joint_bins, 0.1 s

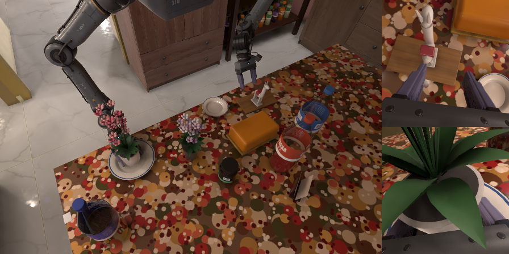R joints -30 55 -42 79 48 14 -118, 289 -477 32, 93 5 -38, 5 -100 -1, 85. L joints 5 59 -68 130 15 -65 -121, 309 195 129, 51 -5 -86, -10 -99 0, 66. Torso joints 618. Base. Camera 849 -533 942, -49 33 -81, 58 82 -1

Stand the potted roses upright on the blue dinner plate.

129 128 128 128 127 128 128 255 128 128 128 128 128 128 128 179 128 128 128 128
